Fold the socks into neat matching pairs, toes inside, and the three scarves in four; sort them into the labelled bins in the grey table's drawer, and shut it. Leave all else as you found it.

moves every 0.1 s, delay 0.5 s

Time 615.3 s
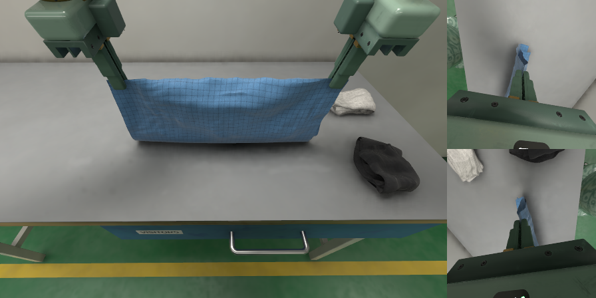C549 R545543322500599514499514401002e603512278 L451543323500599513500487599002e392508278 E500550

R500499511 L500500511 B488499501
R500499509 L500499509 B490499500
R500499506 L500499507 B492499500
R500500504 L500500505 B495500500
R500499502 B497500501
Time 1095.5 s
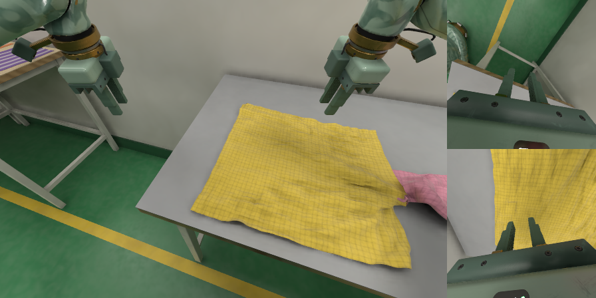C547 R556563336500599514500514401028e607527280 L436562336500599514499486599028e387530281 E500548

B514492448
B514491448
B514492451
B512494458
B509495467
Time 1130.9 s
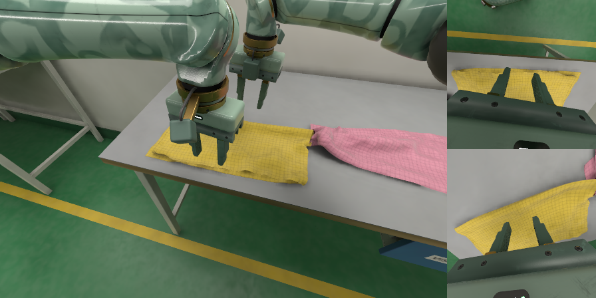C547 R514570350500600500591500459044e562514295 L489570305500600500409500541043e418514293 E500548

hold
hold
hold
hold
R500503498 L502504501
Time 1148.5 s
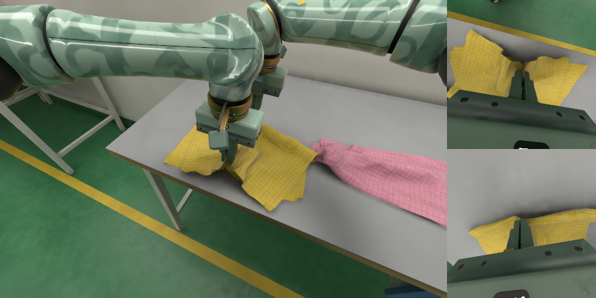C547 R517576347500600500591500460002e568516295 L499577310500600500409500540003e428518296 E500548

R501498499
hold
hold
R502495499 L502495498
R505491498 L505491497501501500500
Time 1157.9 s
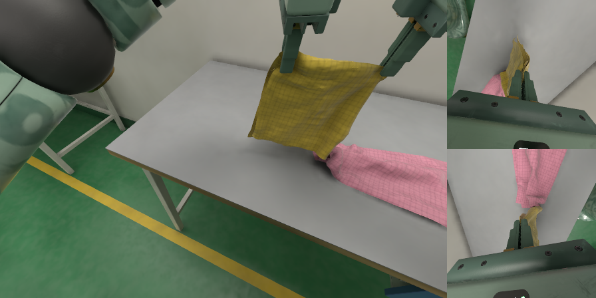C547 R566536324508598517491518402002e610498263 L523536328508598517509482598003e460513291 E500548

R491499508500498500500 L490499504500497501500 B497504487
R489499510500497500500 L489499505501497501500 B496505485
R488499512500496500500 L487499507501497500500 B495505484
R487499511501496500500 L486499506500496500500 B495505482
R486499512501496500500 L486500507500496500500 B495505481
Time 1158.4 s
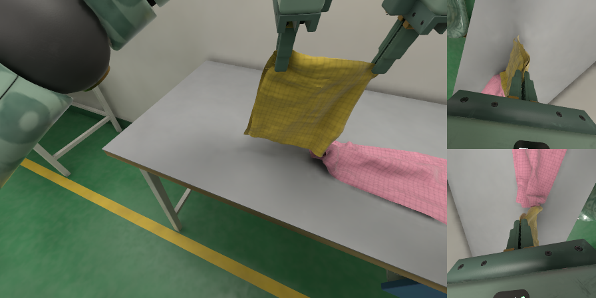C547 R563536327508598518493518402002e607498265 L520536330508598517507483598003e457513292 E500548

R485499513500496500500 L484499508500496500500 B495506480
R483499514500496500500 L483499507500496500500 B494507479
R482499514501496500500 L482499507500496500500 B494507478
R482499513501496500500 L483499506500496500500 B494507477
R482500514500495501500 L482499507500495500500 B494507477
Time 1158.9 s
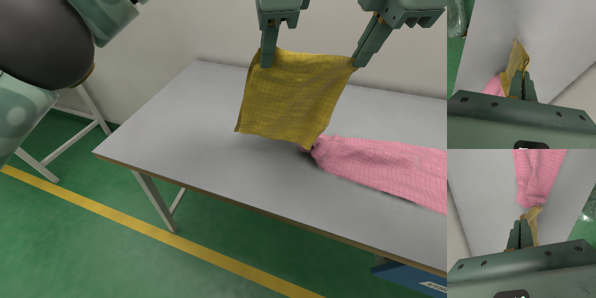C547 R556536333507598518500518402002e601497271 L514536334506598518500482598003e452513293 E500548

R481500514500495501500 L481499507500495500500e489503503 B494507477
R480499513501496500500 L481499506500495500500 B494507476
R481499513501496500500 L481500506500495500500 B494507476
R481499513501495500500 L482500505500496501500 B494507477
R481499512501495500500 L482499505500496500500 B494507478
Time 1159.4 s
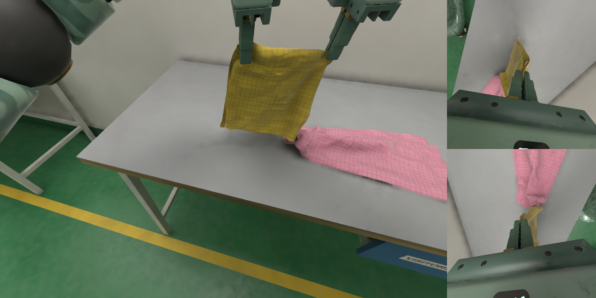C547 R546536341505598518508518402002e591497277 L504536338505598518492482598003e445513295 E500548

R481499511500496500500 L482499505500495500500 B494507478
R481499510500496500500 L482499504500495500500 B494506479
R483500510501496500500 L483499504500496500500 B494506480
R484499509501496500500 L485499503500497500500 B495506481
R484499508500497500500 L485499502500497500500 B495506482
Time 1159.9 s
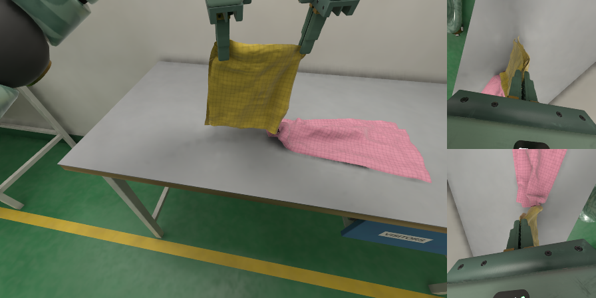C547 R536536349503598519517518403002e579497283 L494536342503598518484482597003e438513295 E500548

R485500507500497500500 L486499502500496501500 B495505483
R487500506501497500500 L487499502500496501500 B496504485
R489499505501497500500 L490499501 B497504487
R490499505 L490499501500498500500 B497503488
R491499504500498500500 L491499501 B497503490
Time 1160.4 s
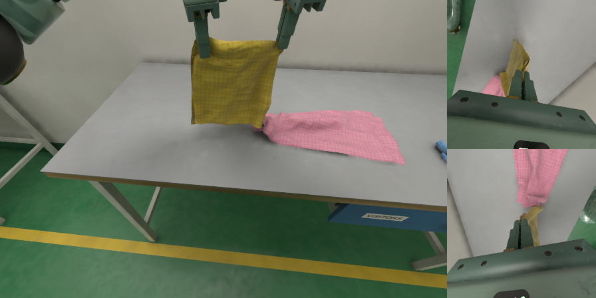C547 R526536355502598519524518405002e567499287 L485536344502598518476483595003e431513295 E500548

R494499502 L495498500501499500500 B498503493
R495500501501499500500 L496499500500499500500 B499502494
R496500501 L496500500500499500500
B499500499
hold
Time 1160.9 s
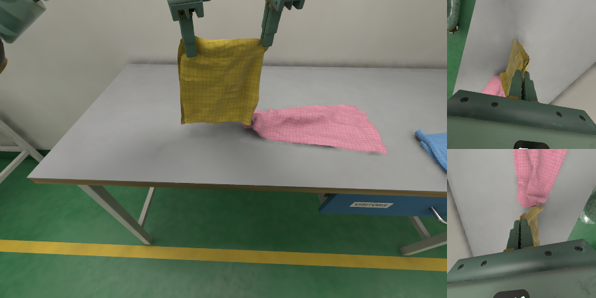C547 R519536358501598519529518406002e558500289 L478536345500598518471483594003e427513294 E500548

R500498499
hold
hold
hold
hold
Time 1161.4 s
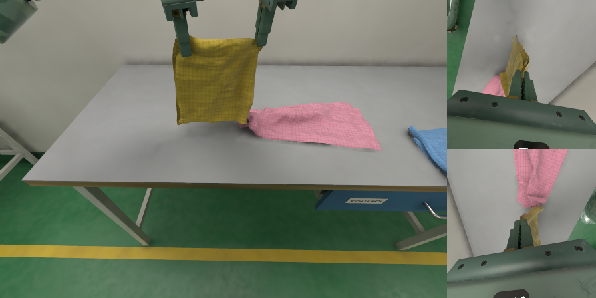C547 R517536359500598519531518407002e557500290 L477536346500598519470482594003e426513294 E500548

R501498498501502500500 L500499501501502501500
R501498497501504501500 L500498504501504501500
R502497497501506502500 L501497506501506501500
R502497497501507502500 L501497506502507501500
R502497496501507502500 L500497507502508502500
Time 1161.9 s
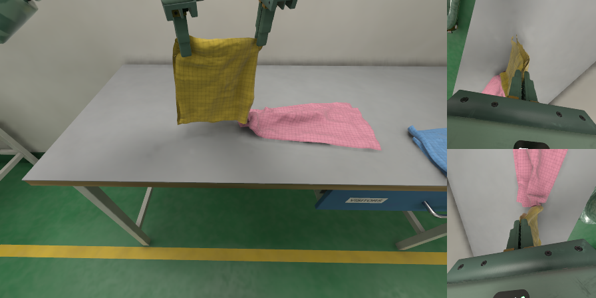C547 R517536359500598520531519407002e556500290 L477536346500598519470482594003e426513294 E500548

R502497495501508502500 L500497508502508502500
R503497495501509502500 L501497509502508502500
R502497496501508502500 L501497508502508502500
R502497496502507502500 L501497507503508501500
R502497496502507501500 L500497507503507501500
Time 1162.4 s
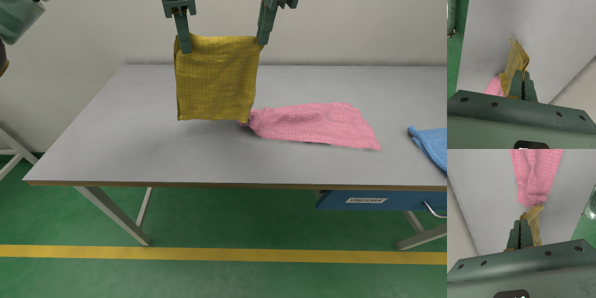C547 R518535358500598522521521405002e561499289 L477535349500598521479479596003e429514295 E500548

R502497496501506501500 L501497506502506501500
R502497497500505501500 L501498504501505501500
R501498498500503501500 L500499502
R500499499
hold
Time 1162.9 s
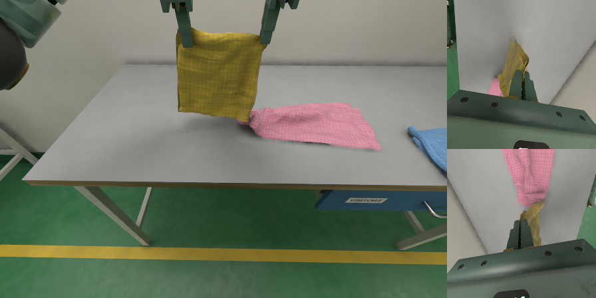C547 R519534356500597525506525403002e565498288 L477534354500597525495475597003e432516296 E500548

hold
hold
hold
hold
hold
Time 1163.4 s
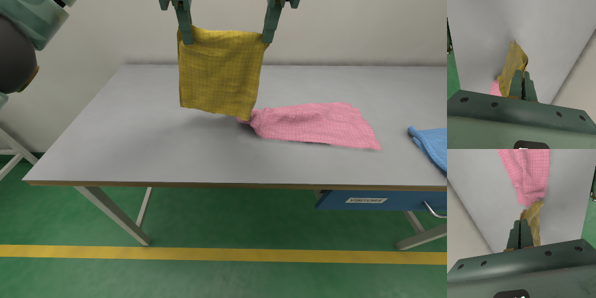C547 R520533355500597525499525403002e566498288 L477533355501597526501474597003e434516296 E500548

hold
R500500500501500500500 L500499500
R500503503 L500502503501500501500
R500506505502500500500 L499505505502500501500
R499508506 L499508506502500500500
R498509505502501500500 L498509506502501500500
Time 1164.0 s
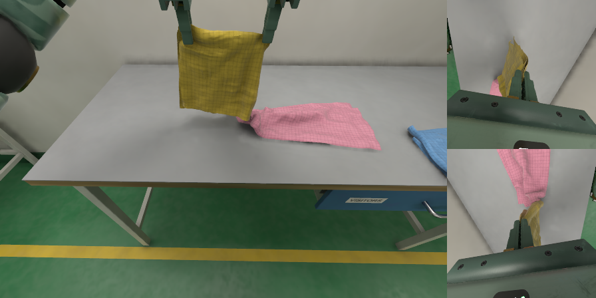C547 R520533355500597525499525403002e566498288 L477533355501597526501474597003e433516296 E500548

R497510502503501500500 L497510503502500500500
R497511499 L497511499502500500500
R497512495501500500500 L496513494
R496513492501500500500 L495513491501500500500
R495514490 L495513490501500500500
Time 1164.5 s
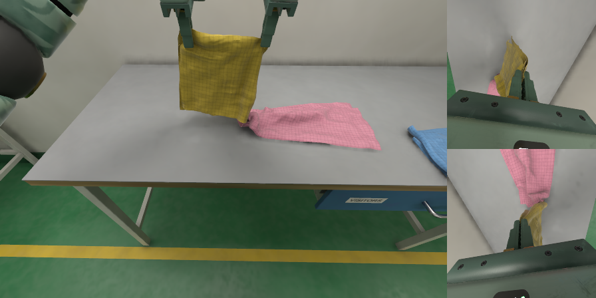C547 R519537358500596528499528404002e566500289 L477537358500596528501472596003e434519297 E500548

R496513488 L496513489
R497512487 L496513487
R496512486 L496512486500500500500
R496512485 L497512485e488511499
R497511484500500499500 L497511484
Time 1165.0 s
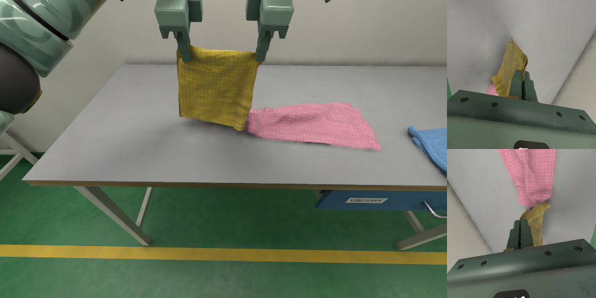C547 R517545355500595531499531405002e570503290 L475544356500595531501469595003e426526297 E500548

R497511484 L497511484
R497510483 L497510484
R497510484 L497511485
R498511485 L497511485
R498510486 L497510486
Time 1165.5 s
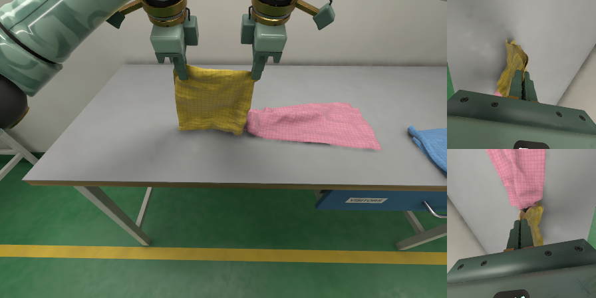C547 R515552348501595531499531405002e575505290 L473552348500595531501469595003e418531296 E500548

R497509486 L497509486
R497509486 L498509486
R498509487 L498508487
R499508489 L498507489
R499507489 L498507489
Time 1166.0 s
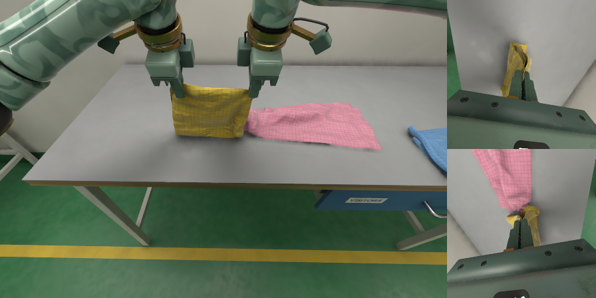C547 R514558340501595532499532405002e579507289 L471558340500595531501469595003e411534295 E500548

R498506490 L498506490
R498504492 L499505492
R499502495
L499500498
hold
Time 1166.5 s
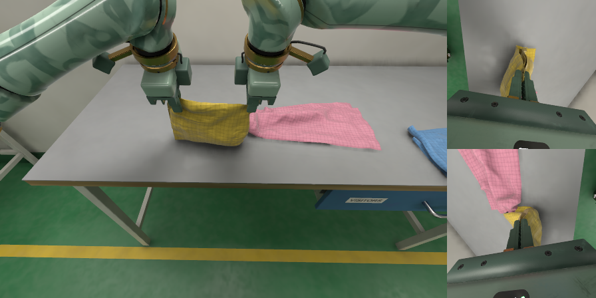C547 R512563333500595532500532405002e580509290 L470563334500595531501469595003e407536293 E500548

hold
hold
hold
hold
R500501496 L500500496
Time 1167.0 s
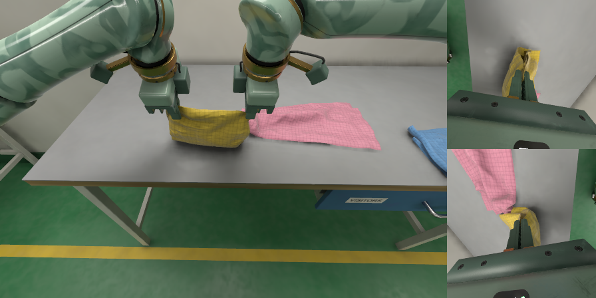C547 R512564331500595531500531405002e581509290 L469564332500595531501469595003e405537293 E500548

R500502492499500500500 L500502492
R501503490 L500503490499500500500
R501504489499501500500 L500504489e498504499
R500505488 L500504489499500500500
R500505487499500500500 L500505488
R500505487498500500500 L500506487499500500500
R500507487498500500500 L500507486498500500500
R500508487 L500508487
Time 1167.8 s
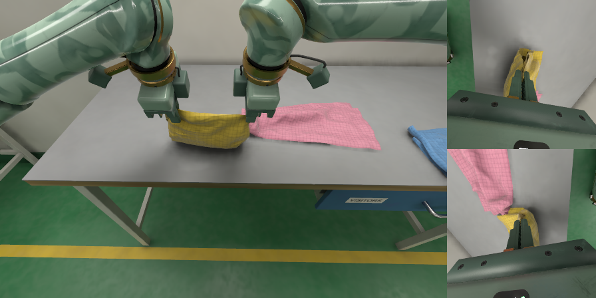C547 R512566328500595531499531405002e582510290 L469566329500595530501470595003e404537292 E500548

R500508487499500500500 L500509487
R500509487498500500500 L500509487499500500500
R500510487498500500500 L500510487498500500500
R500511487 L500512488498500500500
R500512488499500500500 L500512488
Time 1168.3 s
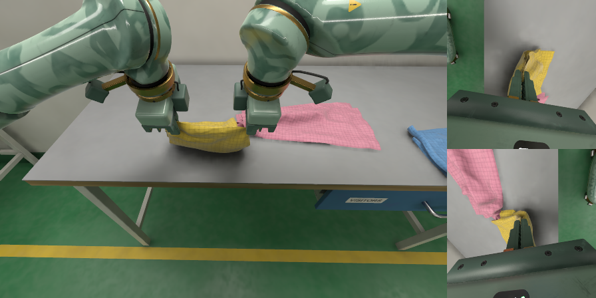C547 R512570322500596528499528404002e583512290 L469569322500596528501472596003e402538291 E500548

R500513489498500500500 L500512489499500500500
R500513489 L500512489498500500500
R500512491499500500500 L500512490498500500500
R500512491498500500500 L499512492e499512498
R500512492 L500511492499500500500
